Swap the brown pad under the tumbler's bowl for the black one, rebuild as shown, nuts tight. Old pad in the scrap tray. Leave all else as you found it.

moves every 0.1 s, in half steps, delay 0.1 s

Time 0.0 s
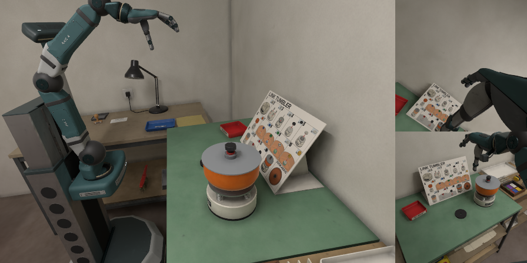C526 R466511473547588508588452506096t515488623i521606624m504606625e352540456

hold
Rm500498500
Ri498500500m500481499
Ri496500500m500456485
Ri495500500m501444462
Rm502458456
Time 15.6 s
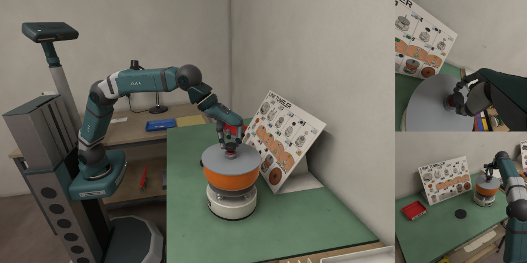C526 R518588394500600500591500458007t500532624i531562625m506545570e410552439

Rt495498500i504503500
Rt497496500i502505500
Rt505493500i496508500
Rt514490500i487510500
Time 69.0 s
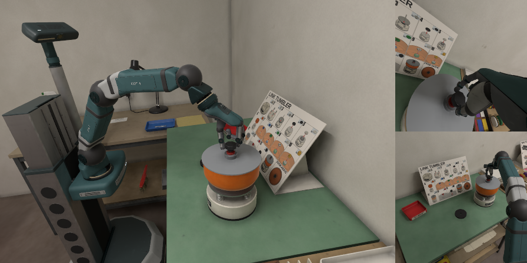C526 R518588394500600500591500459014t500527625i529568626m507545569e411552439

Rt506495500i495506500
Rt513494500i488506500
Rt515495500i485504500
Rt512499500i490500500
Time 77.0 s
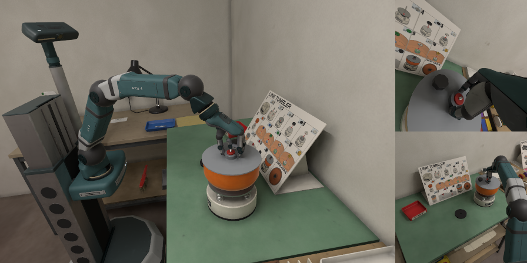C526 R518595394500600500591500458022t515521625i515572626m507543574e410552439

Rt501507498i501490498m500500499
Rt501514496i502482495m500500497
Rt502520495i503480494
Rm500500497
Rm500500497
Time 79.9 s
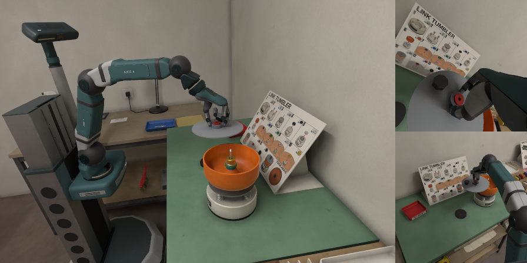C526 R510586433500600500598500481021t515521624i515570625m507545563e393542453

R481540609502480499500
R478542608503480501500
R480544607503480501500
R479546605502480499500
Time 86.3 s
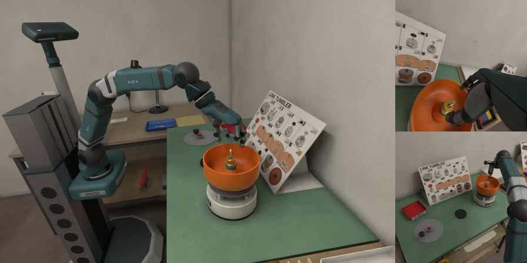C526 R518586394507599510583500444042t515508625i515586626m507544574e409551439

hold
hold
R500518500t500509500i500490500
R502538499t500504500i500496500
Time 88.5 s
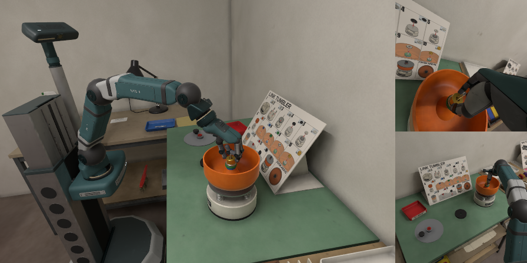C526 R518599394507599510583500444014t515527625i515567626m507544573e408550439

Rt501515496i503482495m500500497
Rt501515496i503482495m500500497
Rm500500497
Rm500500497
Rm500500497
hold
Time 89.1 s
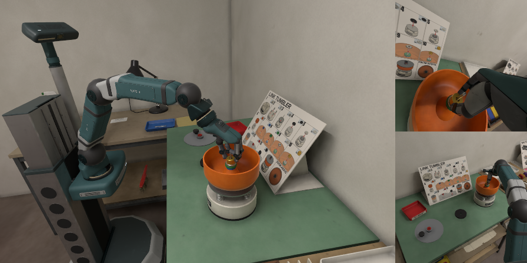C526 R518599394507599510583500444013t516527624i515566626m507544567e408550439

Rm500500497
hold
Rm500500497
hold
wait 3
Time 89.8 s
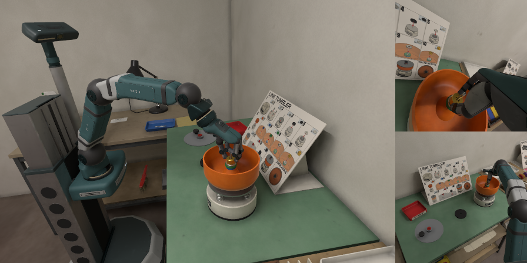C526 R518599394507599510583500444013t515527624i515567626m507544564e408550439

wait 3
Rt500509498i501492498m500500501
Rt500496500i500504500m500500502
Rt500495500i500505500m500500503
Rm500500503
Rm500500503
hold
Rt500501500i500498500m500500502
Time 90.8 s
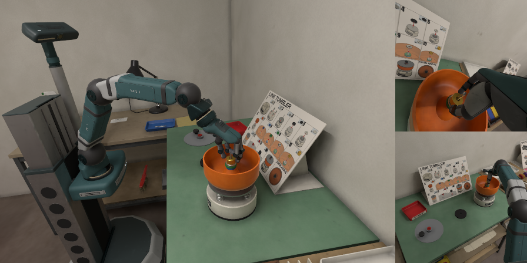C526 R518599394507599510583500444020t515523624i515571626m507544568e408550439

Rt501507499i501492499
Rt501516497i502484497
Rt501520495i502480495m500500501
Rt497518496i503481495
hold
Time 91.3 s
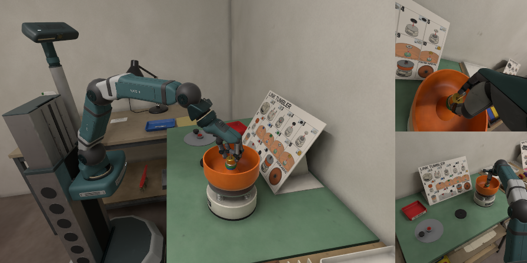C526 R518599394507599510583500444013t516528624i515567625m507544569e408550439

Rt496518495i504481494
Rt496519495i504480494m500500501
Rt496520495i504480494
Rt498521496i504479494
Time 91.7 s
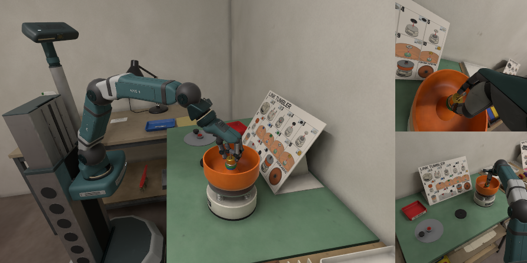C526 R518599394507599510583500444012t511529624i519566626m507544570e408550439

Rt500521496i502479494
Rt502521496i500479494
Rt504520496
Rt496501500i502498499
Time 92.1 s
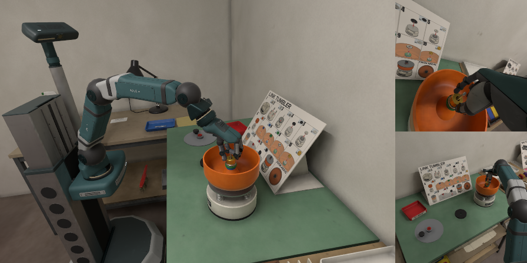C526 R518599394507599510583500444004t502534624i529562626m507544570e408550439

Rt495497500i503501499
Ri503502499
Rt501494500i499505500
Rt508492500i492508500
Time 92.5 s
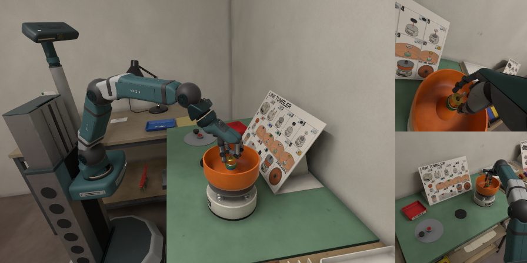C526 R518599394507599510583500444006t497532624i532562625m507544570e408550439

Rt515491500i486508500
Rt515494500i486505500
Rt510501500i491498500
Rt505511498i497488498
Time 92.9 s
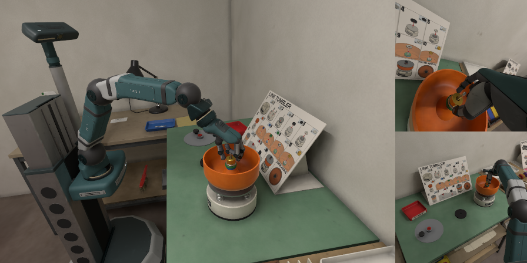C526 R518599394507599510583500444019t513524624i517571625m507544570e408550439

Rt503519496i501481496
Rt498518496i503480495
hold
Rt497518495
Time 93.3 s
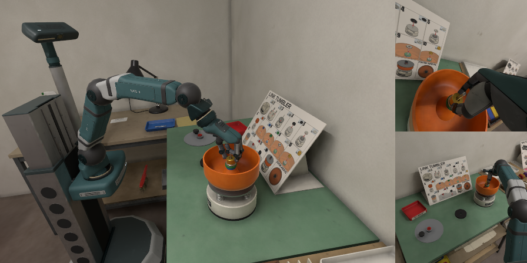C526 R518599394507599510583500444013t514528624i516567626m507544570e408550439

Rt498519495i503481494
Rt500520495i504480494
Rt500521496
Rt501521496i502479494
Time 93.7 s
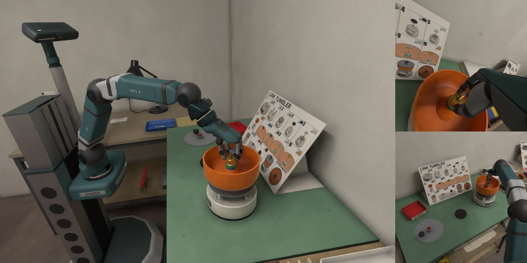C526 R518599394507599510583500444010t508530624i521566626m507544570e408550439

Rt503521496
Ri498479493
Rt497502500i504496499
Rt496499500i505499499
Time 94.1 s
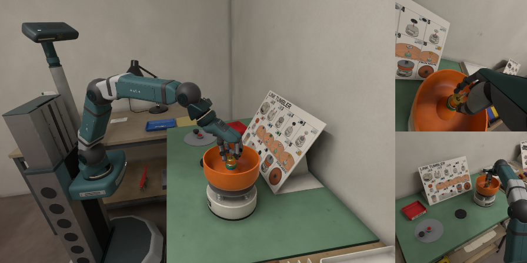C526 R518599394507599510583500444004t502534624i528562626m507544570e408550439

Rt495497501i504501500
Rt499496500i501503500
Rt505493500i495506500
Rt513492500i488508500
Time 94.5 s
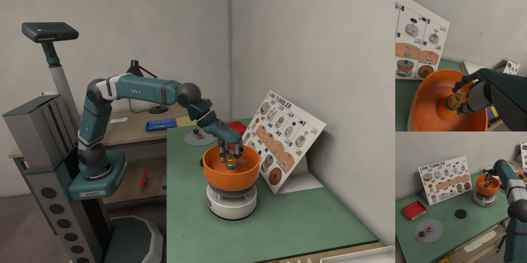C526 R518599394507599510583500444008t498531625i532563626m507544570e408550439

Rt516493500i485507500
Rt512498500i488502500
Rt507507498i495492498
Rt503516496i500483496
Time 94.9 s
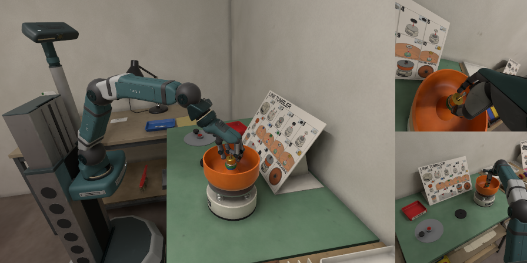C526 R518599394507599510583500444018t514524625i516570626m507544570e408550439

Rt502520495i502480495
Rt498518496
Ri503481495
Rt498518495i504481494
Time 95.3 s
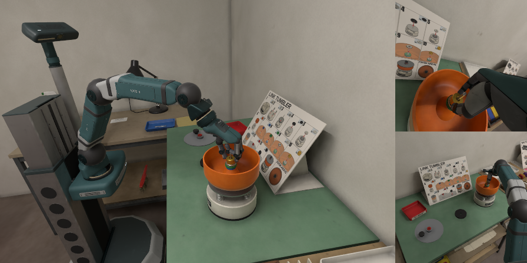C526 R518599394507599510583500444012t513528624i515567626m507544570e408550439

Rt498519495i505480494
Rt498520495
Rt499521496i502479494
Rt501521496i500479494
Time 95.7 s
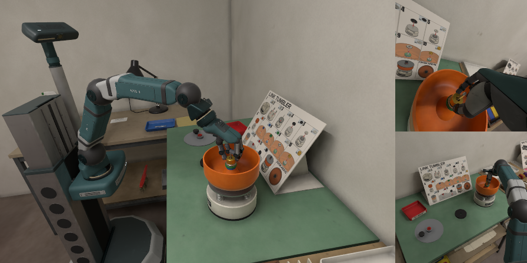C526 R518599394507599510583500444010t507530624i522566626m507544570e408550439

Rt503522497i500479494
hold
Rt496501500i504498499
Rt495497500i503502500
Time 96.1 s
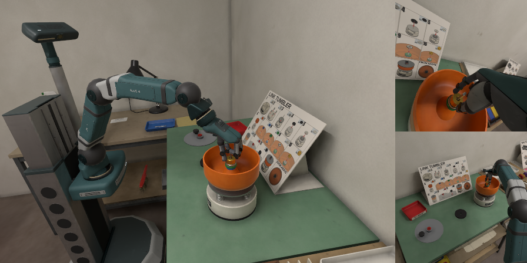C526 R518599394507599510583500444003t501535624i530560626m507544570e408550439

Ri502503500
Rt502494500i497505500
Rt510492500i491508500
Rt516492500i486507500
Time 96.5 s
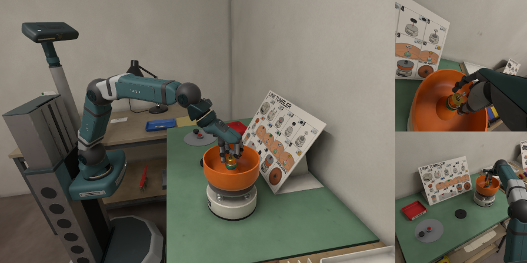C526 R518599394507599510583500444009t499530625i530565626m507544570e408550439

Rt515495499i487504499
Rt509503499i492496499
Rt504513497i497487497
Rt502519496i501481496
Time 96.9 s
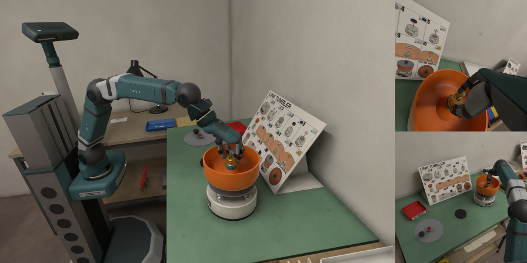C526 R518599394507599510583500444015t515526624i516568625m507544570e408550439

Rt498518495i503481495
hold
Rt498518495i504481494
Rt498519495
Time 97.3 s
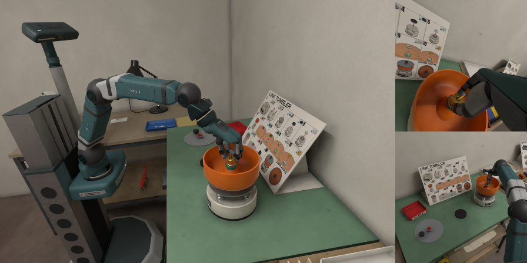C526 R518599394507599510583500444012t513528624i517567626m507544570e408550439

Rt498520496i503480494
Rt499521496i503480494
Rt500521496i503479494
Rt502522496
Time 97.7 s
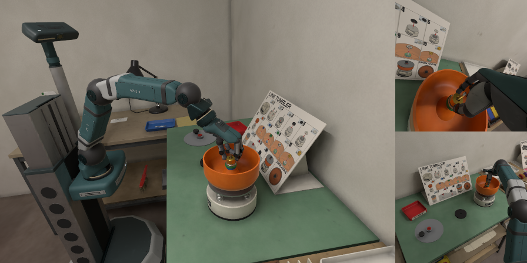C526 R518599394507599510583500444009t507530625i523565626m507544570e408550439

Ri497479493
Rt497502500i502497500
Rt495498500i503500500
Ri504502500
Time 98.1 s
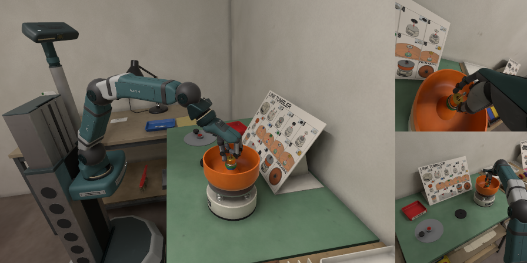C526 R518599394506599510583500444004t500534624i530561626m507544570e408550439

Rt500496500i500504499
Rt507493500i494507500
Rt514491500i487508500
Rt515493500i485506500
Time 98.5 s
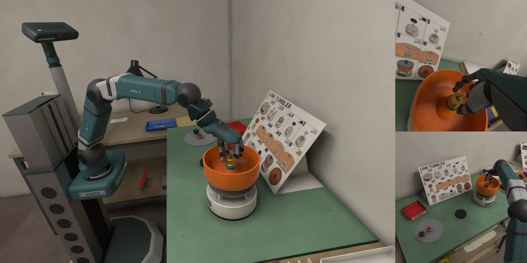C526 R518599394507599510583500444012t502528625i528567626m507544570e408550439

Rt511499499i489500499
Rt506509498i496490498
Rt503518496i500482496
Rt502519496i502481496
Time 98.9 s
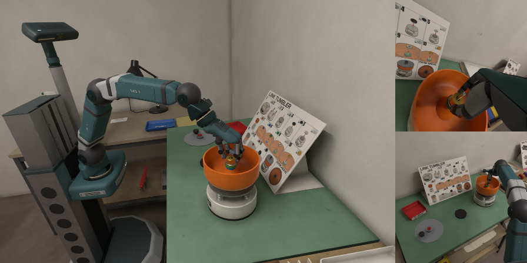C526 R518599394507599510583500444014t515527624i516567625m507544570e408550439

Rt498517496i503481495
Rt497517496
Rt497518495i504481494
Rt498519495i504480494
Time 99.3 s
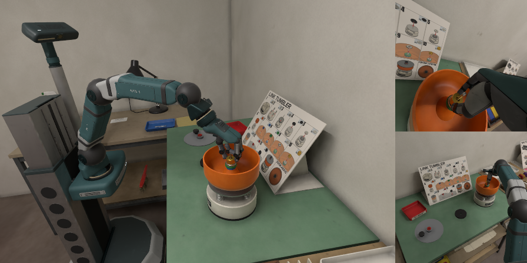C526 R518599394507599510583500444012t512528624i517566626m507544570e408550439

Rt499520495
Rt500521496i502480494
Ri500479494
Rt503521497i499479494
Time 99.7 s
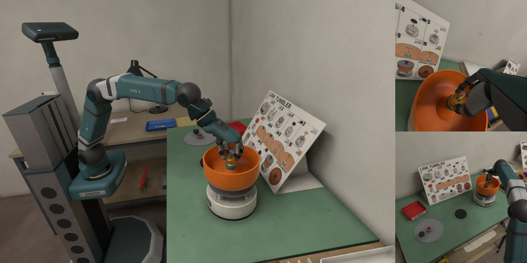C526 R518599394507599510583500444008t505531624i524564626m507544570e408550439

hold
Rt496500500i504498499
Rt495497500i505501499
Rt498495500i503503499
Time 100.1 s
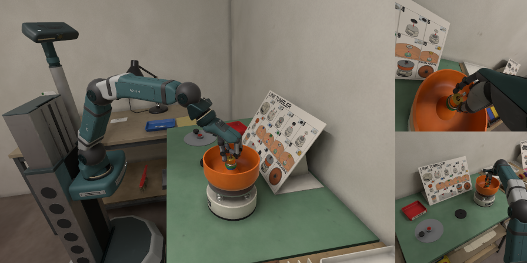C526 R518599394507599510583500444003t500534624i530561626m507544570e408550439

Rt503493500i496506500
Rt511492500i489508500
Rt516492500i485507500
Rt514496500i488503500
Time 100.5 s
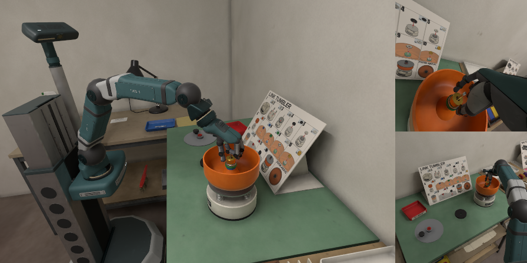C526 R518599394507599510583500444015t505527624i525568626m507544570e408550439

Rt508505499i493495499
Rt504515497i499485497
Rt502520495i502480495
Rt498518495i503481495
